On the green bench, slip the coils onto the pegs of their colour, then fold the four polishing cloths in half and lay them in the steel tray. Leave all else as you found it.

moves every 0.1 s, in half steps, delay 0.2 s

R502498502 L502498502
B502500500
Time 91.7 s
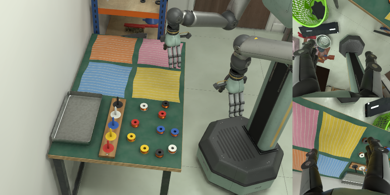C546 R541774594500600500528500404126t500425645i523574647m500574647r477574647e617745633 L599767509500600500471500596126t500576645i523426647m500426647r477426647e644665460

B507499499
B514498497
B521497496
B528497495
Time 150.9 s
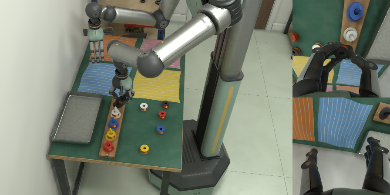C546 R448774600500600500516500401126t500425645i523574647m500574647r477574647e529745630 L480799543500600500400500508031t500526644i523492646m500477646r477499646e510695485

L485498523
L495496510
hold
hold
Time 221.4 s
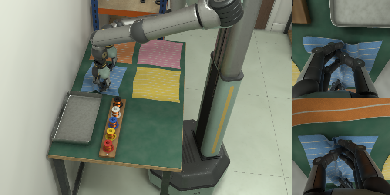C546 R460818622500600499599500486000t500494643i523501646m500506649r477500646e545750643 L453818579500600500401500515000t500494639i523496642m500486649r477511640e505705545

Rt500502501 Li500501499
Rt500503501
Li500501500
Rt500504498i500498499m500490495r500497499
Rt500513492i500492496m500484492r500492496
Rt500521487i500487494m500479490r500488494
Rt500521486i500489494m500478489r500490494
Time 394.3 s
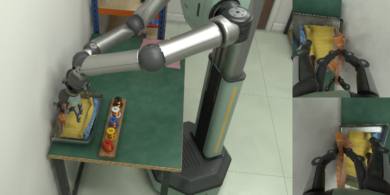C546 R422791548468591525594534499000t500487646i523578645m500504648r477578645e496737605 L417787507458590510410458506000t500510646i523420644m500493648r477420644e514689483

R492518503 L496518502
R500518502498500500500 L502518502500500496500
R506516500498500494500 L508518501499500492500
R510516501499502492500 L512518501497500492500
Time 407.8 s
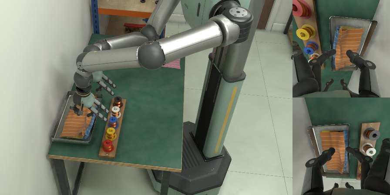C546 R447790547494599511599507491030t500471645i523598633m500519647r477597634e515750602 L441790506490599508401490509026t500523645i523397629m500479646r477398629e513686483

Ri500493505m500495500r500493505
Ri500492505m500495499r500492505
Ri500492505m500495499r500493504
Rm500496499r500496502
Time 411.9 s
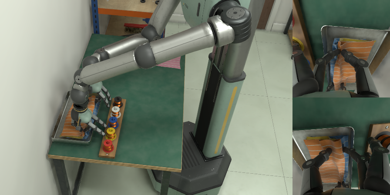C546 R447813549500600500599500490026t500466645i523574646m500510647r477574647e517752606 L438812502496600504401495510000t500508646i523397629m500490648r477398629e510706507

R500494502 Lt500484492i500506505m500524488r500506505
R500494502 Lt500483492i500506505m500525487r500506505
R498494500 Li500506505r500506505
R498494500 Li500506505r500506505
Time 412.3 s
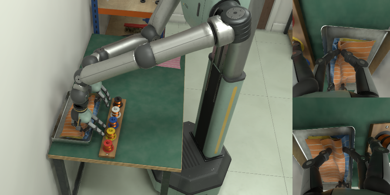C546 R446812550500600500599500490026t500466645i523574646m500510647r477574647e516752606 L438812502496600504401495510000t500508646i523402633m500491648r477403634e510706507

Li500507505r500507505
Li500507505
Li500504503
Li500504502r500504503
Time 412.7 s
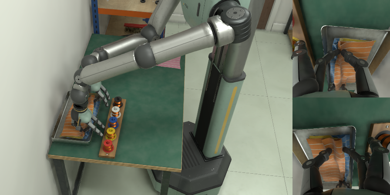C546 R446811549500600500599500490026t500466645i523574646m500510647r477574647e516752606 L438812502496600504401495510000t500508646i523409638m500491648r477409639e510706507

Li500501501r500505503
Lr500504502
L508496501i500502501r500501500
Li500501500r500501500
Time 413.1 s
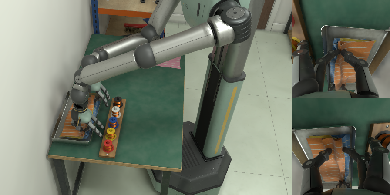C546 R446811549500600500599500490026t500466645i523574646m500510647r477574647e516752606 L438812502496600504401495510000t500508646i523412641m500491648r477414642e510706507

L508494501r500503502
Li500502501r500505502
Li500505502
Li500505503r500502501
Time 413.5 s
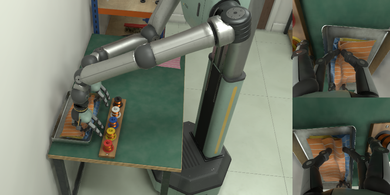C546 R446811549500600500599500490026t500466645i523574646m500510647r477574647e516752606 L438812503496600504401495510000t500508646i523414641m500491648r477416643e510705506

Rt500506501m500495497 Li500504502r500503501
Rt500509500m500495498 Li500504502
Rt500509500m500495498 Li500502501
Rt500510499 Li500502501
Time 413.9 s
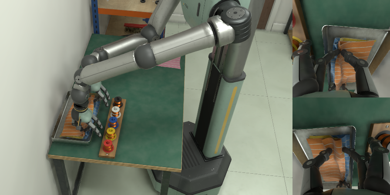C546 R446811549500600500599500490019t500470645i523574646m500507645r477574647e516752606 L438812502496600504401495510000t500508646i523419644m500491648r477422645e510705505

Rt500510499
Rt500510499
Rt500509498
Rt500509498
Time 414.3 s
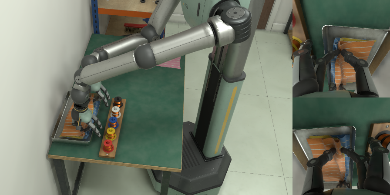C546 R446811549500600500599500490007t500480645i523574646m500505645r477574647e516752606 L438812502496600504401495510000t500508646i523421645m500491648r477423645e510705505

Rt500509498
Rt500509498
Rt500509498
Rt500509498
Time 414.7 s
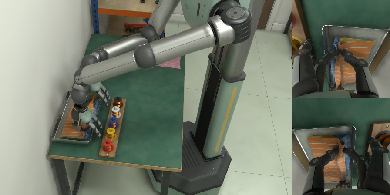C546 R446811549500600500599500490004t500486644i523574646m500508646r477574647e516752606 L438812502496600504401495510000t500508646i523421645m500491648r477423645e510705505

Rt500509497
Rt500509497
hold
hold
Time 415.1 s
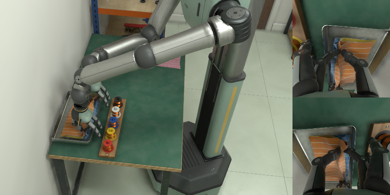C546 R446811549500600500599500490000t500492643i523574646m500510647r477574647e516752606 L438812502496600504401495510000t500508646i523421645m500491648r477423645e510705505

hold
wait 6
R502490502 L506492500
R500484502 L504486502
R498482502500498502500 L504482502500500502500
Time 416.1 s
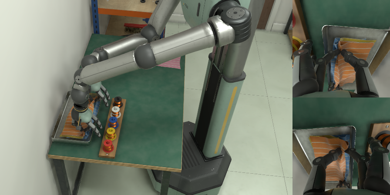C546 R446811549500600500599500490000t500494643i523574646m500511647r477574647e516752606 L439812503496600504401495510000t500508646i523421645m500491648r477423645e510705505

R498482502 L504482502500500504500
R498480500500500502500 L502482502500500504500
R496480500500502504500 L500482502500500504500
R492480503500500506500 L500484502500500504500
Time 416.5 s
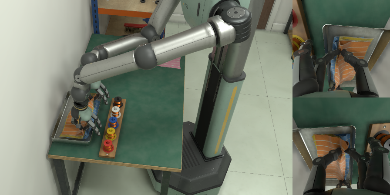C546 R445808550499600500600501491000t500494643i523574646m500511647r477574647e516752605 L438809503494600504401493510000t500508646i523421645m500491648r477423645e510702501

R490482503501500508500 L496484502500500506500
R490480501501500508500 L494484502500500506500
R490480501500500506500 L496484502500500506500
R490482501500500506500 L496484504500500506500
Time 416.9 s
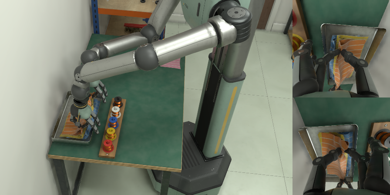C546 R443804550494600500599506490000t500494643i523574646m500511647r477574647e516752606 L436806503490599504401490510000t500508646i523421645m500491648r477423645e510698496

R494486500500500506500 L496486500
R498490502 L498490502502500502500
hold
hold
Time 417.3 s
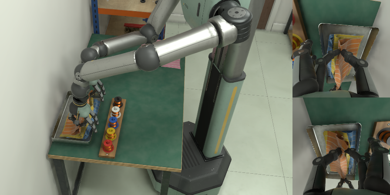C546 R440800549489599501599511490000t500494643i523574646m500511647r477574647e514751607 L435803503487599504401487509000t500508646i523421645m500491648r477423645e511696493

hold
R502498500
hold
L504500500
L502500500
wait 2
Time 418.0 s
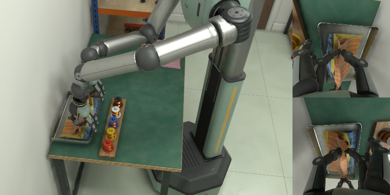C546 R440800550490599501599510490000t500494643i523574646m500511647r477574647e514751607 L435803503487599505401486509000t500508646i523421645m500491648r477423645e511696493

hold
R496492502500500502500 L498490502498500504500
R490486503500500506500 L492482503498500506500
R486482503501500508500 L488478501501498508500
R484480505501500508500 L488478501503498508500
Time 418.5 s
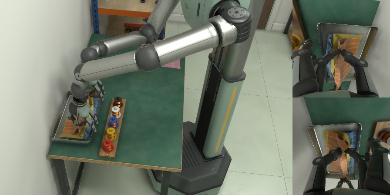C546 R439799550488599501599512490000t500494643i523574646m500511647r477574647e514751607 L434802503485599505402484510000t500508646i523421645m500491648r477423645e511695492

R484478505501500508500 L488476503501500508500
R484478503501500508500 L486474505501500508500
R484480503501500508500 L484476503501500508500
R482480505501500508500 L484478501501500510500
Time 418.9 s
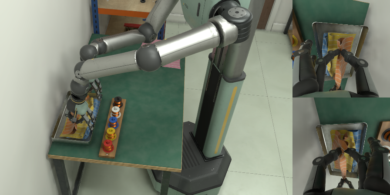C546 R436795550482598501598518491000t500494643i523574646m500511647r477574647e512750609 L430797504479598505403479509000t500508646i523421645m500491648r477423645e512693489

R480482505501500508500 L484480503501500510500
R480484503501500510500 L484478503501500510500
R480486503501500510500 L484480505503500510500
R478486505501500510500 L484480503503500510500
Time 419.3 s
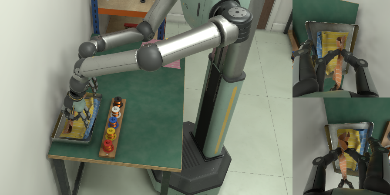C546 R431792551477597502597523491000t500494643i523574646m500511647r477574647e509750610 L426793504473596506404473509000t500508646i523421645m500491648r477423645e512691487

R480486505501500508500 L484480503501500510500
R480488503501500508500 L484482503501500510500
R482490503501500508500 L484484503501500510500
R486490505500500506500 L488488501501498508500
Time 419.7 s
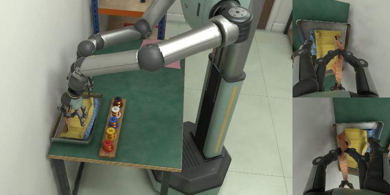C546 R426789552470595503595530491000t500494643i523574646m500511647r477574647e505748613 L421789505466594507407465508000t500508646i523421645m500491648r477423645e513689484

R494494502500500504500 L496492502
hold
hold
hold
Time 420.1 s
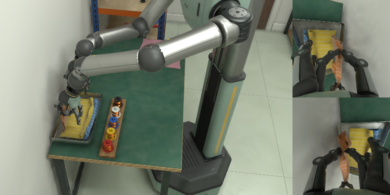C546 R423788552466594503594534491000t500494643i523574646m500511647r477574647e504747614 L419787505461592507408461507000t500508646i523421645m500491648r477423645e514689483

hold
hold
hold
hold
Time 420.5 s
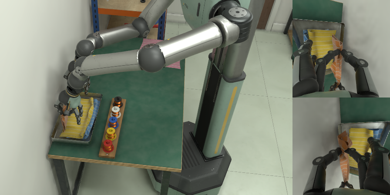C546 R423788552466594503594534491000t500494643i523574646m500511647r477574647e504747614 L419787505461592507408461507000t500508646i523421645m500491648r477423645e514689483

R496504502500500502500 L496502502500500504500
R492512503500500504500 L488506503501500508500
R488516503500500504500e492496507 L484508503501500510500
R488518503500500504500 L486508503501500510500
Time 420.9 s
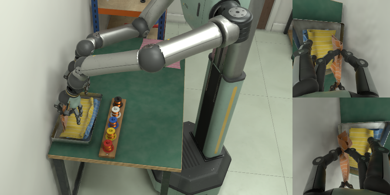C546 R422788552465594503593535491000t500494643i523574646m500511647r477574647e503747615 L418788505460591507409459507000t500508646i523421645m500491648r477423645e514690483

R496520502500500502500 L492512503
R504520500500500498500 L500512500500500500500
R510518501500500494500 L506512502500500494500
R512512499498500494500 L512512501499500492500
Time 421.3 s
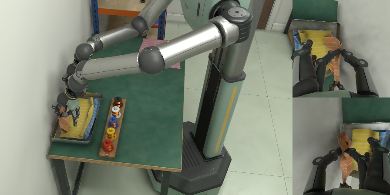C546 R420793552464593504593536491000t500494643i523574646m500511647r477574647e503747616 L415791505455589507411455507000t500508646i523421645m500491648r477423645e514693485

R516510499497500492500 L514508503499500492500
R518508499499500492500 L514506499497500490500
R518506501499500492500 L514504499497500490500
R516506501499500492500 L516504499499500490500
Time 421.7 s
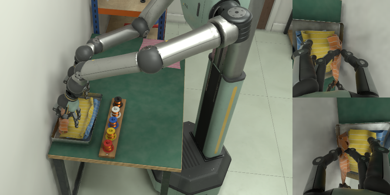C546 R422796552468595503594532491000t500494643i523574646m500511647r477574647e504747614 L416793505460591507409459507000t500508646i523421645m500491648r477423645e513694487

R514506499499500492500 L518504499499500490500
R514506499499500492500 L518506501499502490500
R516506501499500492500 L520508499499500492500
R516506499499500492500 L522508499497500492500
